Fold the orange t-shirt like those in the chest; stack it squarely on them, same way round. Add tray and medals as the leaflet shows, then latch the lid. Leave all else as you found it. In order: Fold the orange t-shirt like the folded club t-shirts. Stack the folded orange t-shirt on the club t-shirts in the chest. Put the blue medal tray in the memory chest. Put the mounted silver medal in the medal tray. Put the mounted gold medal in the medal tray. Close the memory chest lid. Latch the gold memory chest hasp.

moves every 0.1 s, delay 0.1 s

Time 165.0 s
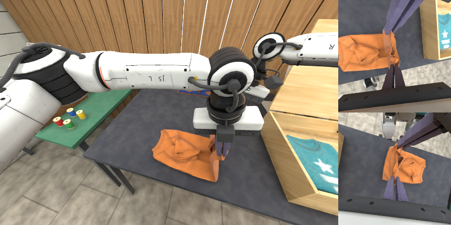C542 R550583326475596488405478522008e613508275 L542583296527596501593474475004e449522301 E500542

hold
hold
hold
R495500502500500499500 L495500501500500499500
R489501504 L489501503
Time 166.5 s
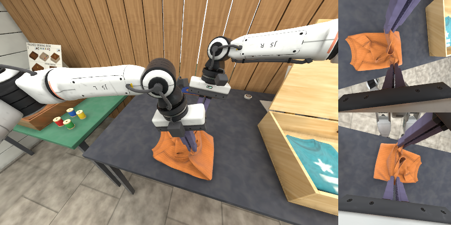C542 R529587334487598486403491524008e589506291 L520587302537593498590464474004e420531300 E500542

R477509507499500497500 L478510507499500497500
R478511508500500497500 L478511507499500497500
R479512507500500497500 L479512506499500497500
R480513506500500497500 L480512506499500497500
R480514506500500497500 L480513507499500498500
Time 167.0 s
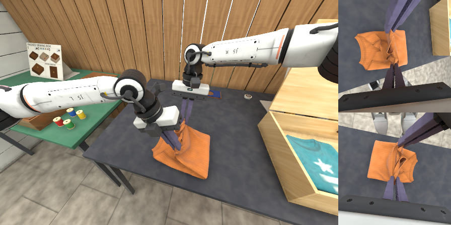C542 R517593338493598484403498524008e573510297 L508593306543590497587458475004e405538295 E500542

R480515507500500497500 L480515507499500498500
R481515507499500497500 L481516506499500497500
R482516506499500497500 L482516506499500497500
R483518506500500498500 L483517506499500497500e484508487
R485519505500500498500 L484519505499500497500
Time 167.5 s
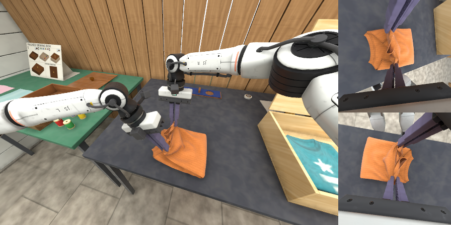C542 R506601341499598482403504524008e557518301 L497601310548588495585453476004e394545288 E500542

R486520505500500498500 L486520505499500497500
R487520505501500498500 L487520505499500497500
R490516505 L490516504499500497500
R493512503500500499500 L493512502
R496506501 L496506501
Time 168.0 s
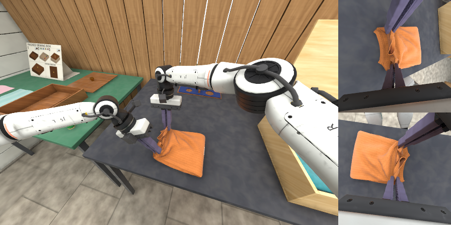C542 R499611344503598482403507524008e545528301 L490611312553585493582447476004e388550281 E500542

hold
R500500501 L500500500
hold
hold
L500500500500500499500
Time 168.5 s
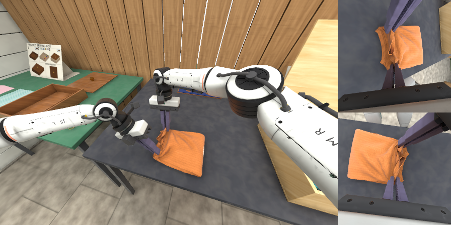C542 R498613344503598481403508524008e543531301 L488613313553585493582447476004e387551281 E500542

hold
hold
R498501500500500501500 L499501500
R496502501500500502500 L497502501500500499500
R494503502501500503500 L494503502
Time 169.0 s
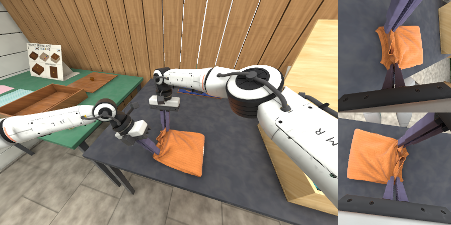C542 R497613344502598481403507524008e543531301 L488613313553584494581447476004e387551280 E500542

R491504503502500505500 L491504503499500498500
R491504503501500505500 L491504503499500498500
R493503502501500503510 L493503501500500498514
R496502501501500502500 L496502501
L498500500500500500500
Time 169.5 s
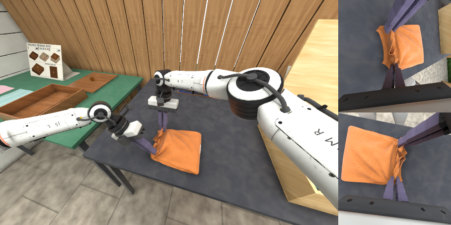C542 R493615345496599483403500524008e544532301 L484615314556583493580444477008e384553277 E500542

L500500500
hold
hold
R500500500500500500510 L500500500500500500510
R499500500
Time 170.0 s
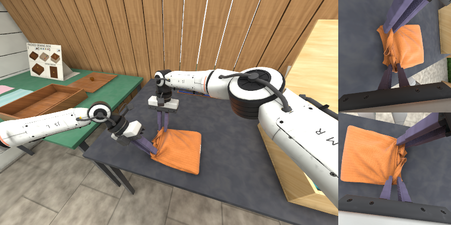C542 R493615345495599483403499524027e544532301 L484615314556583493580444477027e384553277 E500542

R498500501500500502500 L499500501
R494500502501500504500 L494500502500500501500
R490499503502500505500 L489499503501500503500
R486498503502500507500 L486498504501500505500
R484497504502500508503 L484497504501500506503
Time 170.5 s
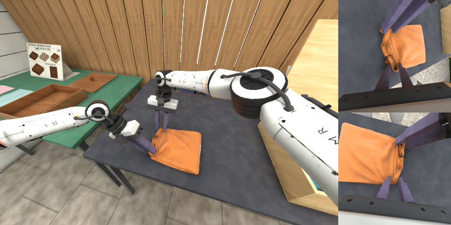C542 R490615346489598485403493524028e545532301 L481615315553584494581447476028e383552276 E500542

R484495505502500509500 L484495505502500507500
R484492505503500509500 L484492505502500507500
R487488504503500508500 L487488504502500507500
R490482503502500507500 L490483503502500507500
R495476502501500505500 L495477501502500508500e505483508
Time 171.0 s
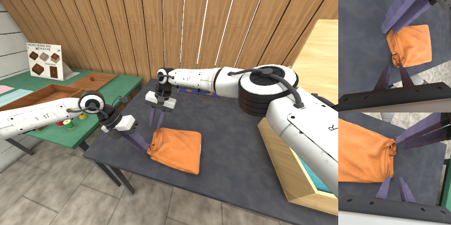C542 R482610348474596490406477523031e549531302 L473610317542591497587458475031e382547276 E500542

R501471500 L501471499503500509500e509479512
R503478499 L503478499502500507500e508484510
R501491499 L502491500
L500499500
hold
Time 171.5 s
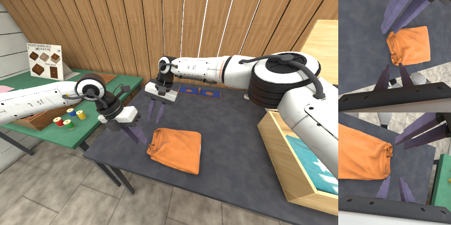C542 R481600349471595490406474523031e553525302 L472600317532595500591469474031e385540280 E500542

hold
hold
B500500498
B500500490
B500500476
R502500500 L501500500500500501500 B500500461
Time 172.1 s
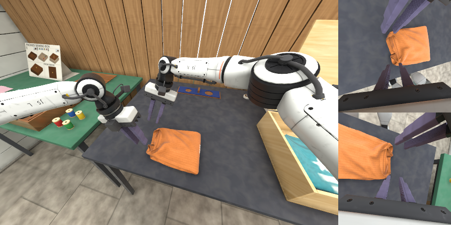C542 R481600349471595490406474523031e553525302 L473600317533595500591469474031e386540280 E500542

B500500448
L501500501 B500500439
R501500501 B500500432
B500500429
L501500500 B500500430
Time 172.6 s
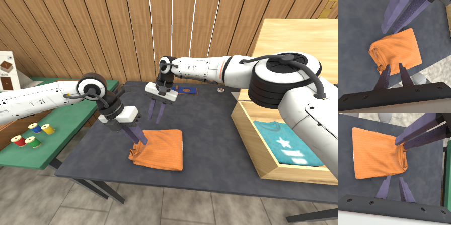C542 R482600349471595490406474523031e553525302 L473600317532595500592469474031e386540281 E500542

R500500499 B500500435
B500500442
L499500500 B500500452
B500500465
R499500500 B500500480
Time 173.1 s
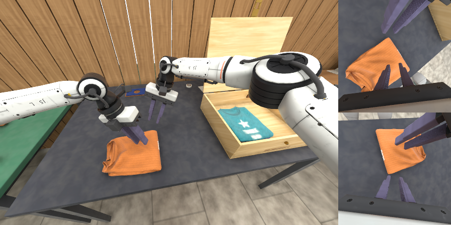C542 R482601349471595490406473523031e553525302 L473601317531595500592469474031e386540281 E500542

R498500500 L499500499
L498500499
hold
R500500500
hold
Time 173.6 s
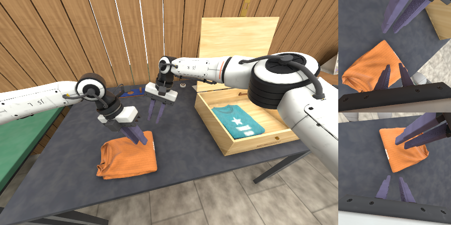C542 R482601349471595490406474523031e553525302 L472601317532595500592469474031e386540280 E500542

hold
R508496499501498499500 L492496498499498501500
R518492497502495498503 L482492496499495502500
R529488494504492497500 L473488495498491502500
R535486490505490495504 L468486494497488503504
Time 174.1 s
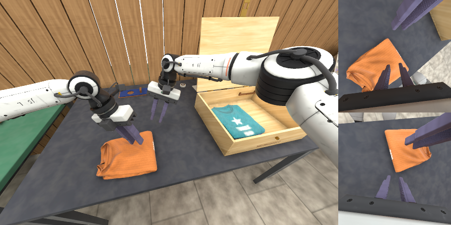C542 R487598348473596491405475518031e556523301 L467598316530595500593471479031e383539278 E500542

R537486487506488494500 L467486494497486505500
R535487484506486494500 L470487494496486505505
R530489481506486494500 L476490496496485505500
R524492478506486494500 L482493499496485505500
R517496474506488494500 L489496502495487506500
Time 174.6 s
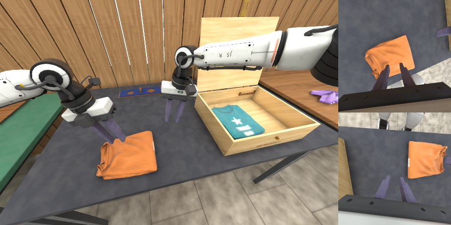C542 R505591339485599499402485491035e573511297 L451591313522598502597478507036e376535269 E500542

R511499470506491494500 L496499505494490506500
R504502466507495496500 L503502514493495505500
R499505463507498498500e503479488 L509505523492499504500e525495530
R495508462506500499500 L514508528492500504500
R491510462506501499500 L517510531493500504500
